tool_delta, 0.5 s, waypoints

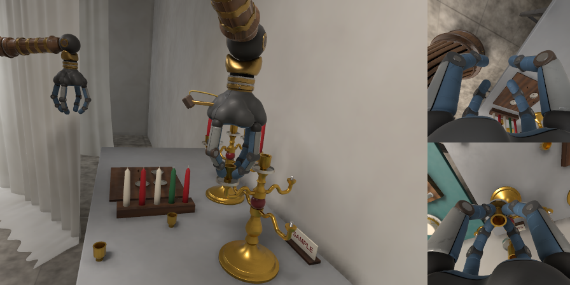R 58 200 577, -1 100 0, 71 1 70, 24, tips 0 -22 179, 22 0 178, 0 22 178, -22 0 179. L -630 209 1193, 0 100 0, -5 0 100, 59, tips 0 40 179, 39 0 179, 0 -39 179, -39 0 179. Camera 468, 3 24 97, 99 -11 0

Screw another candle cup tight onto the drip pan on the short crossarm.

R501501500500500608485t500509496i487501493m498487493r515499492 L500500500500500500499t500501500i500500500m500500500r500500500
